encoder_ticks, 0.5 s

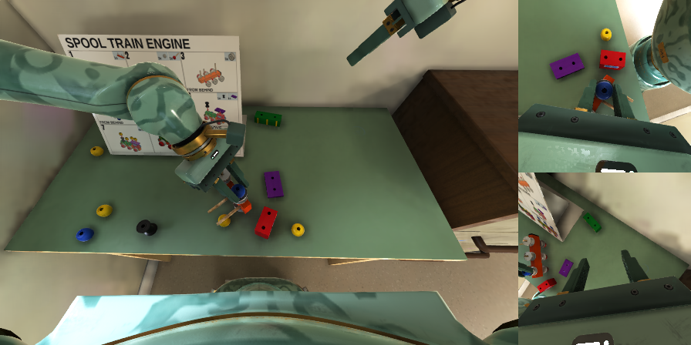R joints 110 52 -67 102 -117 102 -26, 592 -212 274, 35 36 -87, 71 -71 -1, 58. L joints 123 37 -111 128 -82 57 -57, 369 42 110, -24 -43 -87, -87 49 0, 29. Torso joints 171. Base. Camera 213 -1 446, 51 -1 -86, -1 -100 0
3304,2645,1284,3207,720,3207,1758,58,3448,2471,787,3507,1114,2702,1405,29,171,0,0,2048

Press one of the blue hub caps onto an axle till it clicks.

3305,2645,1284,3207,721,3207,1758,58,3450,2467,786,3509,1111,2704,1413,42,171,0,0,2048
